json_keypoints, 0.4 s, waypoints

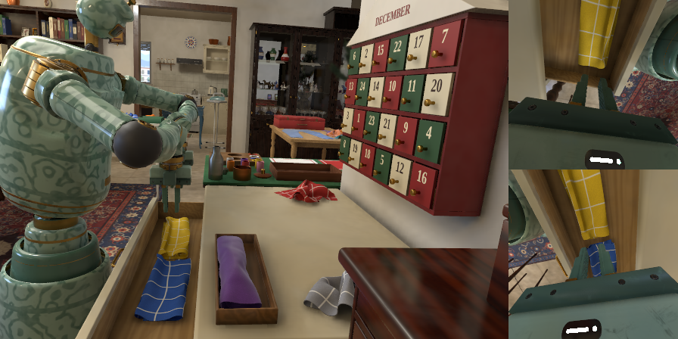R 386 -142 774, 2 0 -100, 100 1 2, 20. L 377 111 774, 0 -1 -100, -100 0 0, 20. Base. Camera 494 -1159 1118, 12 97 -21, 99 -11 6
{"right": {"points": [383.9, -142.6, 893.5, 366.6, -142.5, 773.1, 406.3, -142.2, 774.0]}, "left": {"points": [377.4, 112.3, 894.3, 357.2, 111.1, 774.3, 397.5, 110.9, 774.3]}, "base": [0.0, 0.0, 0.000]}

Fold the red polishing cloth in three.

{"right": {"points": [397.4, -140.9, 912.6, 378.2, -141.8, 792.5, 417.9, -141.4, 792.7]}, "left": {"points": [389.7, 112.5, 913.8, 369.4, 111.5, 793.8, 409.7, 111.3, 793.8]}, "base": [-0.2, 0.0, 0.000]}
